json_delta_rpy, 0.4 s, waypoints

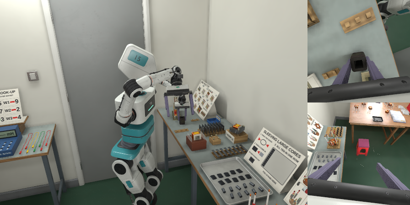R 429 -257 466, 27 -58 -77, -91 -42 0, 128. L 258 493 46, 0 0 -100, -95 -32 0, 49. Base. Camera 728 -1478 1060, -33 86 -38, 94 33 -5

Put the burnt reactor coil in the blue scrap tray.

{"right": {"position": {"x": 0.2, "y": 0.1, "z": -0.1}}, "left": {"position": {"x": 2.5, "y": 0.4, "z": 20.0}, "grip": 0.30}}
